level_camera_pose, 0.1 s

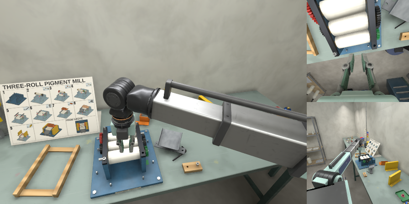R -90 466 372, -1 100 -1, 100 1 5, 21. Base. Camera 648, 1 58 81, 100 -1 0
R478616343499600499600501505021 B500500500

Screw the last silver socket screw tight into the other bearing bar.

R495618345500600500591500540028
